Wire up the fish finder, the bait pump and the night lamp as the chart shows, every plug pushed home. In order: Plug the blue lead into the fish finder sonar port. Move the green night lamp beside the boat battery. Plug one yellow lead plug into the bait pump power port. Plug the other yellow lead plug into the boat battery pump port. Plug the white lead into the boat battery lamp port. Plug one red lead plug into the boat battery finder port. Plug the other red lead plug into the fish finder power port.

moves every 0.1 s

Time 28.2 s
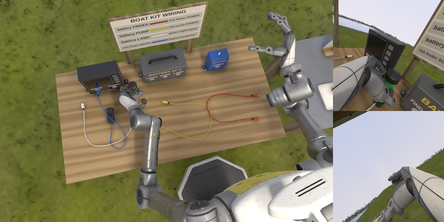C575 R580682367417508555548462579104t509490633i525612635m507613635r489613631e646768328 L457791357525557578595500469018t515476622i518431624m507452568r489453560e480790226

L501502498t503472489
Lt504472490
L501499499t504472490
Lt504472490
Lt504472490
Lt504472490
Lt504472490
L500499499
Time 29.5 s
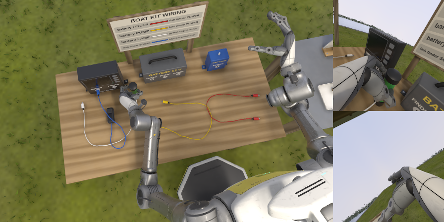C575 R580682367417508555548462579104t509490633i525612635m507613635r489613631e646768328 L457793357525557578595500469018t515475622i520431624m507452568r489453560e480790226

Lt500501500i500499500
hold
hold
L501499499t500501500i500500499
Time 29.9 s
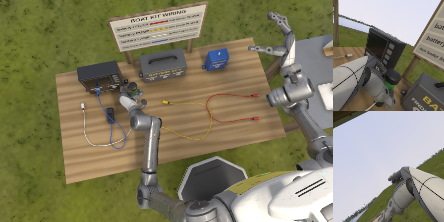C575 R580682367417508555548462579104t509490633i525612635m507613635r489613631e646768328 L457793357525557578595500469021t515478622i519429624m507452568r489453560e480790226

Lt499504500i500496499m500500501
Lt498509504i498488499m500501506r500502505
Lt498510507i497483502
Lt498508507i498488505m500500507r500501506
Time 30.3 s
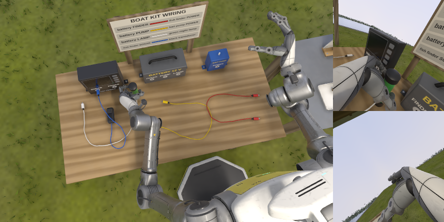C575 R580682367417508555548462579104t509490633i525612635m507613635r489613631e646768328 L457793357525557578595500469031t514484625i518420624m507453572r489454563e480790226

Lt499504503i499496504m500500506r500501506
Lt500501500m500500505r500501505
L500498496t501497498r500501504
L498495490t501496497
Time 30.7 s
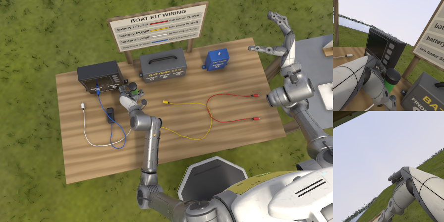C575 R580682367417508555548462579104t509490633i525612635m507613635r489613631e646768328 L457793357525557578595500469039t513488629i517413628m507453579r489456570e480790226

L495492482499500500500m500500501
L492488474e487495480
L491483468e484492474
L489475464500499499500e482489470
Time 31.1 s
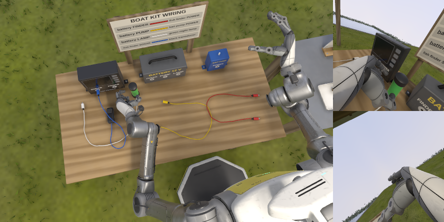C575 R580682367417508555548462579104t509490633i525612635m507613635r489613631e646768328 L454789349525558578595500470037t513486627i517413628m507453580r489456571e476788217

L489469464499497496500
L489465469497493491500
L490465476497490487500
L492469481497489485500e487490508
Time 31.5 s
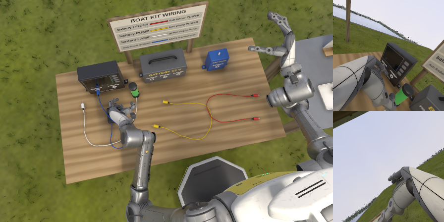C575 R580682367417508555548462579104t509490633i525612635m507613635r489613631e646768328 L449775334524557579597488479037t513486627i517413628m507453580r489456571e470784210

L493472484497489484500t501497497i500504497
L493472484497488484500t501494495i500507495
L493472484498488484500t502491496i501509496
L493473485499489484500t502492498i501509498
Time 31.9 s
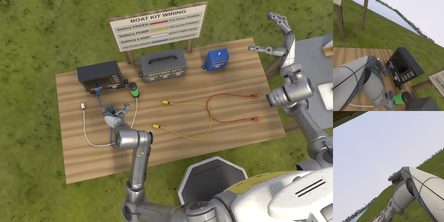C575 R580682367417508555548462579104t509490633i525612635m507613635r489613631e646768328 L445765328523554581595468494029t514481623i517419624m507453580r489456571e466781214

L494477487499490486500t501494500i500505500
L496481490499492489500t501496500i500504500
L498487494499495493500t500500501i499500500
L500493497500498497500t499498499i501509498m500500499r500500499
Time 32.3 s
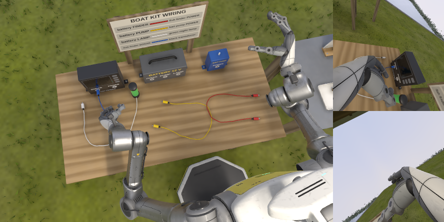C575 R580682367417508555548462579104t509490633i525612635m507613635r489613631e646768328 L443756323522550584587450507018t516474622i517426623m507453580r489456571e465779220

Lt500499500i500501500m499500500r500501500
Lt500496499i500503499
Lt500499500i499497501m500500501r500500501
B500502500
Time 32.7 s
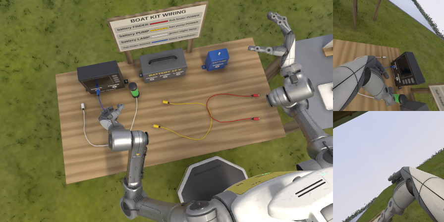C575 R580682367417508555548462579104t509490633i525612635m507613635r489613631e646768328 L443755323522550584586450507014t516472622i518429623m506453580r489457571e465779220

B499509500
L500499499i500499500 B498518500
B497528500
B496537500
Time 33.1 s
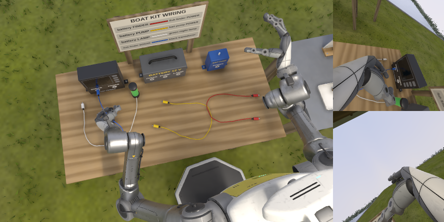C575 R575682364417508555548462579104t509490633i525612635m507613635r489613631e639768325 L437755320522550584586450507016t516472622i518427624m507453580r489457572e458779217

B495546500
B494553500
B494558499
B494563499
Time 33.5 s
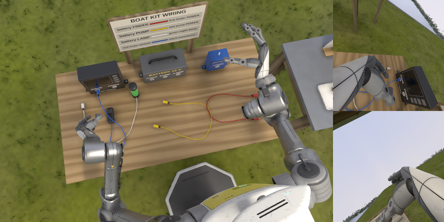C575 R557682356417508555548462579104t509490633i525612635m507613635r489613631e620768316 L420755312522550584586450507016t516472622i518427624m507453580r489457572e439779208

B493566500
B493567500
B493567500
B493567500
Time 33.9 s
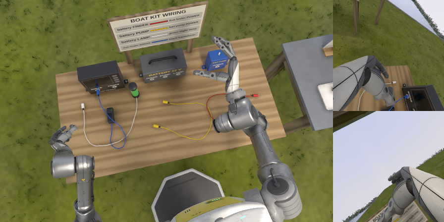C575 R528682342417508555548462579104t509490633i525612635m507613635r489613631e594768304 L391755299523550584586450507016t516472622i518427624m507453580r489457572e413779196

B493563500
B494559499
B495553499
B496546500
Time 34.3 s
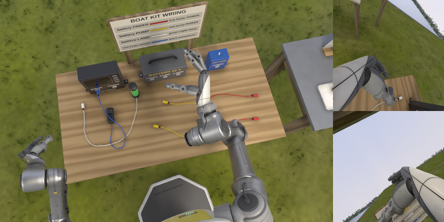C575 R505682331417508555549462579104t509490633i525612635m507613635r489613631e571768293 L368755288523550584586450507016t516472622i518427624m507453580r489457572e390779185

B496538500
B497529500
B498520500
B499510500
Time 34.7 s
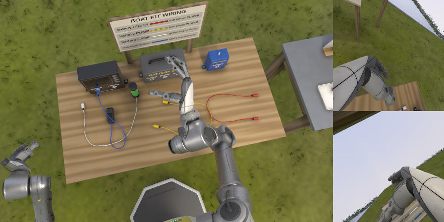C575 R493682326417508555549462579104t509490633i525612635m507613635r489613631e560768287 L356755282523550584586450507016t516472622i518427624m507453580r489457572e378779180

hold
hold
hold
hold
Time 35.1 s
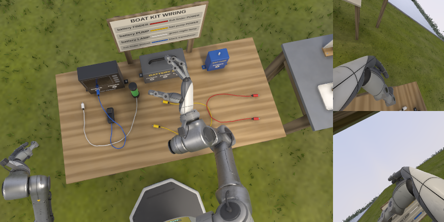C575 R494682326417508555549462579104t509490633i525612635m507613635r489613631e559768287 L356755283523550584586450507016t516472622i518427624m507453580r489457572e377779179

hold
hold
hold
hold
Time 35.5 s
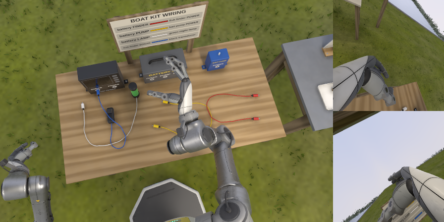C575 R493682326417508555549462579104t509490633i525612635m507613635r489613631e559768287 L355755282523550584586450507016t516472622i518427624m507453580r489457572e377779179

hold
Ri498500500m499490500r500496501
Ri495500500m498463491r499475498
Ri493500500m499442467r499439478
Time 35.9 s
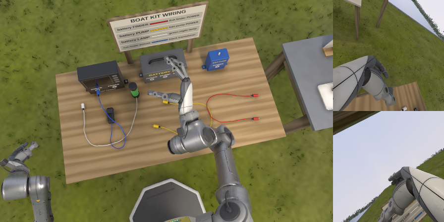C575 R493682326417508555549462579098t509490633i523612635m505596634r488604632e559768287 L356755282523550584586450507016t516472622i518427624m507453580r489457572e377779179

Ri494500499m501451451r500438450
Rr502464446
Rm501494483r502492465
Rr501501489
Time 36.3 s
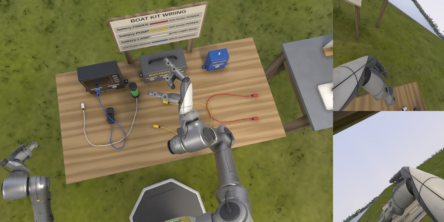C575 R493682326417508555549462579072t509490633i517608636m506548586r489543575e559768287 L356755282523550584586450507016t516472622i518427624m507453580r489457572e377779179

Rm500499494r500500496
R502502499t501504501i500501500
R503511500498500499500t501508501i499497500
R505522502496499498500t502510501i500494500
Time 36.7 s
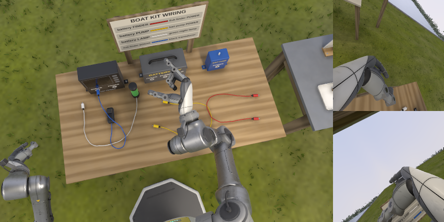C575 R493684326417509555548462579067t509494634i516607636m506547580r489543571e559769286 L356755282523550584586450507016t516472622i518427624m507453580r489457572e377779179

R507534504494498497500t502510500i500491500e520520479
R510543506493498496500t502509500i500491499e526522474
R512548507492498495500t502509497i500490496e528523470
R512550507491498495500t502509493i500490492e529521469
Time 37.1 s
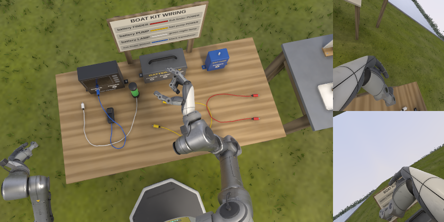C575 R496702329416519551544468584047t512507634i516593635m506547580r489543571e569778275 L356755282523550584586450507016t516472622i518427624m507453580r489457572e377779179

R511550507491498495500t503510490i500491490e529517469
R511551507491498494500t502510491i500491492e528514470
R511550507492497494500t502510495i500491496e527511471
R511550507492497494500t502508498i501490499e526509473
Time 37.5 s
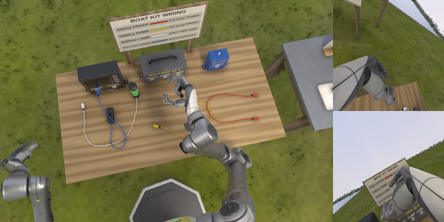C575 R500724332417532545539476589027t515521623i516580624m506547580r489543571e581785262 L356755282523550584586450507016t516472622i518427624m507453580r489457572e377779179

R511550507492497494500i501494499e525505476
R511551507491497493500t501503500i501496500e524502478
R511551507491497493500t500503500e523500480
R511550507492497493500t499497501i501495499e521498483
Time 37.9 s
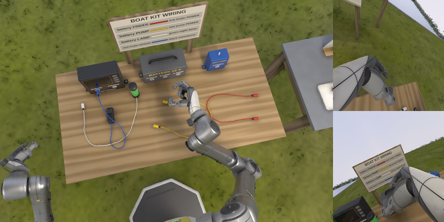C575 R505747335419545537533483593018t516526622i518574624m506547580r489543571e592786252 L356755282523550584586450507016t516472622i518427624m507453580r489457572e377779179

R510550507492496493500t500499500i500499500e520497486
R510550508492496493500t500502499i499501500e518496490
R511550508493496493500t501504499e517495493
R511550507493496492500e515494495
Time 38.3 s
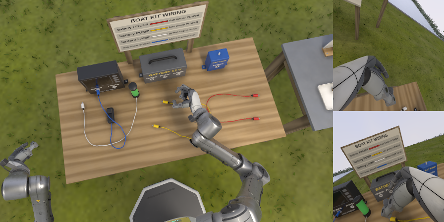C575 R509769338422557526526491596017t516527622i517573624m506547580r489543571e600785247 L356755282523550584586450507016t516472622i518427624m507453580r489457572e377779179

R510549507493496492500e512493499
R507550507493496492500e507494502
R503549507494497492500e501497505
R498543506495497492500
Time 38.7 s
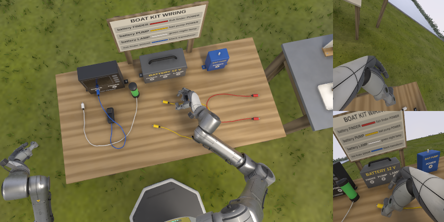C575 R512791341428568515519498598016t516528622i517574624m506547580r489543571e603783247 L356755282523550584586450507016t516472622i518427624m507453580r489457572e377779179

R493533505497498493500
R491522502498500495500
R494510500
R499502499
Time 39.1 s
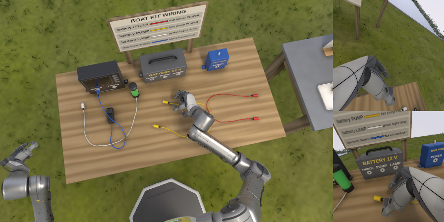C575 R509802342433573512518500598016t516528622i517574624m506547580r489543571e599784249 L356755282523550584586450507016t516472622i518427624m507453580r489457572e377779179

R501499499
hold
hold
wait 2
R501498499
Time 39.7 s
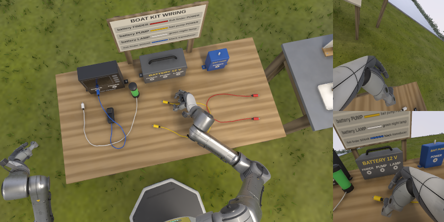C575 R509802342433573512518500598016t516528622i517574624m506547580r489543571e599784249 L356755282523550584586450507016t516472622i518427624m507453580r489457572e377779179

hold
hold
R492505500500500499500
R484511501500501497500
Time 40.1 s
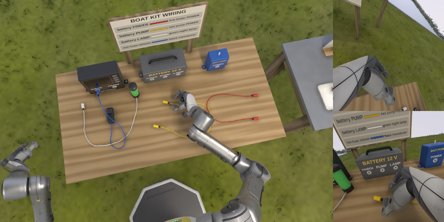C575 R509802342433573512518500598016t516528622i517574624m506547580r489543571e598785249 L356755282523550584586450507016t516472622i518427624m507453580r489457572e377779179

R480515502500501496500
R481517503500501497500
R485517502
R490515501500501499500
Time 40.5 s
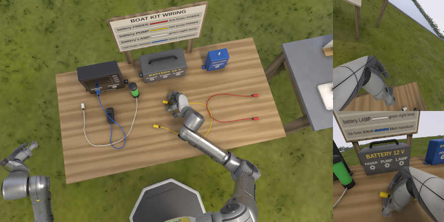C575 R501809344436576513519500598016t516528622i517574624m506547580r489543571e589789250 L356755282523550584586450507016t516472622i518427624m507453580r489457572e377779179

R494512500
R496509500
hold
hold
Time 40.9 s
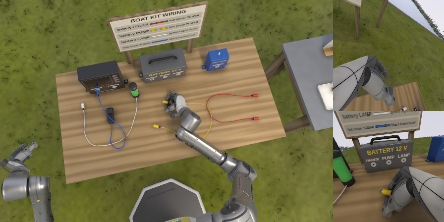C575 R498813344437577513520499598015t516529621i517574623m506547580r489543571e586790249 L356755282523550584586450507016t516472622i518427624m507453580r489457572e377779179

R500503500t500502501i500497500
Rt500503501i500496500
Ri500496501
Rt500504501i500496501
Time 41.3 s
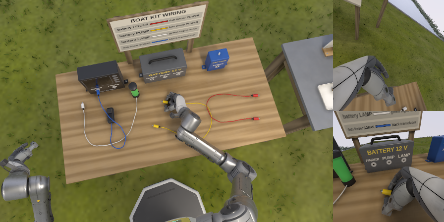C575 R498813344437577513520500598012t516531622i518570624m506546580r489543571e586790250 L356755282523550584586450507016t516472622i518427624m507453580r489457572e377779179

Ri501495500
Rt501504501i501495500
Rt501504500i501495500
Ri500495500
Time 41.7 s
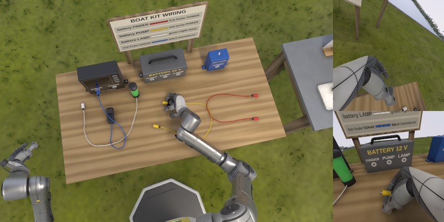C575 R498813344437577513520500598005t517534622i519565624m506546580r489543571e586790250 L356755282523550584586450507016t516472622i518427624m507453580r489457572e377779179

Rt501504501i500495500
Ri500495500
Rt500504499i501495497
Rt501516494i503484491m500501498r500500497
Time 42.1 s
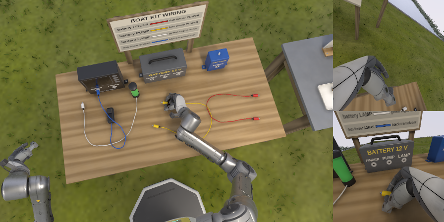C575 R498814344437577513520500598003t517536622i519562624m506547579r489543571e586790250 L356755282523550584586450507016t516472622i518427624m507453580r489457572e377779179

Rt503526488i506475483m501500496
Rt503529487i506474482r500500497
Rt503529487i506474482m500500497r500500497
Rt503529487m500500497r500500497
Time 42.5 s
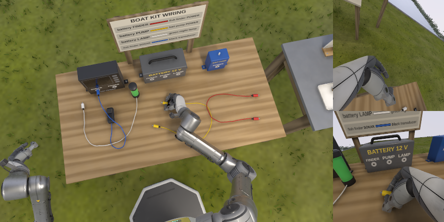C575 R498814344437577513520500598001t518537621i519561622m507547575r489543567e586790250 L356755282523550584586450507016t516472622i518427624m507453580r489457572e377779179

Rt503528487m500500497r500500497
Rt503528487m500500497r500501497
Rt503528487m500500497r500501497
R503496500t503528488m500500497r500501497
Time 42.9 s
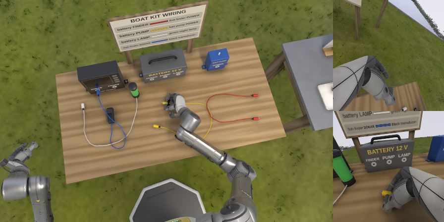C575 R498814344437577513520500598001t518537621i519561622m507547571r489544563e586790250 L356755282523550584586450507016t516472622i518427624m507453580r489457572e377779179

R504485500500501500500t503528488m500501497e505494507
R510474503499504502500t502527488i505476484r500501498
R522469507497510505500t502521491i504480488m500501498r500501498
R531473510495514507500t501516494i503485492m500501498r500501498
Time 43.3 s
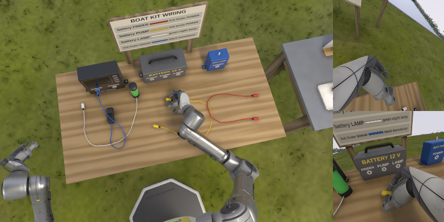C575 R504804347435574517530504595002t518537621i520561623m507548568r489546560e588788251 L356755282523550584586450507016t516472622i518427624m507453580r489457572e377779179

R536480511495516507500t501514495i502487493r500501499
R537486512495518507500t501517494i503484491r500501500
R537490513495518507500t502520492i504481489e500502496
R537493513495518506500t502523490i505478487m500500501e500501498
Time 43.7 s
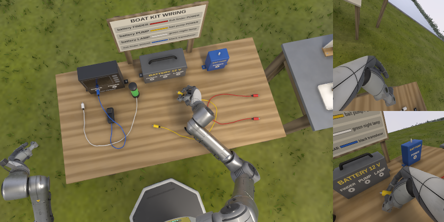C575 R517798352433569527549514586002t518537621i519561623m507549567r489547560e589789249 L356755282523550584586450507016t516472622i518427624m507453580r489457572e377779179

R538495513495519506500t502526488i505476484e498501499
R538496513495519505500t503528486i506474482
R538497513495518505500t503528486
R538498514494518505500t503528486
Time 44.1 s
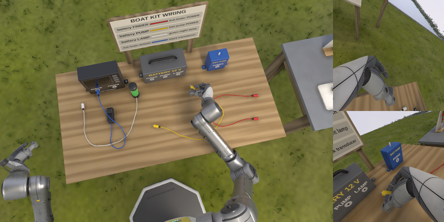C575 R535796359437566540570526567002t518537621i519561623m507549568r489547560e589790248 L356755282523550584586450507016t516472622i518427624m507453580r489457572e377779179

R539500514494519505500t503528487
R539502514493519504500t503528487e496497510
R540504514493518504500t503528486e497495513
R541504515492518505500t503528486e497494515
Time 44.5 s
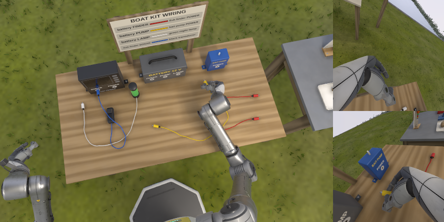C575 R552798366444566549582538543002t518537621i519561623m507549568r489547560e587789251 L356755282523550584586450507016t516472622i518427624m507453580r489457572e377779179

R540506515491517505500t503528486e496493517
R539508518491517505500t503528486e495491520
R537511522492516505500t503528486e494488524
R529512524493512504500t503528486
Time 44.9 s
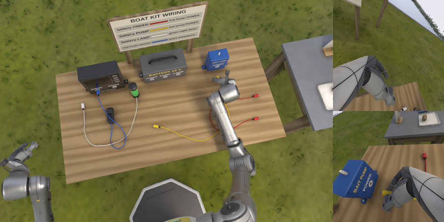C575 R569802375450568553585549518001t518537621i519561623m507549568r489547560e586785259 L356755282523550584586450507016t516472622i518427624m507453580r489457572e377779179

R515511524496507502500t503528486
R504507519t503528486
R500502509500501499500t503528486
R500499501500501499500t503528486
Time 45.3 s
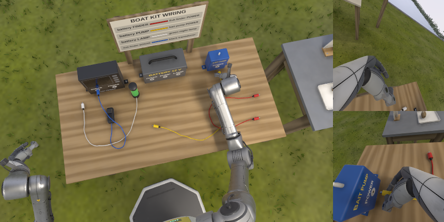C575 R571805381451569554585550513001t518537621i519561623m507549568r489547560e583782266 L356755283523550584586450507016t516472622i518427624m507453580r489457572e377779179

Rt502526488i505475484
Rt501521491i504480488m500500499r500501499
Rt501516494i503485492m500501498
Rt500512495i502488494
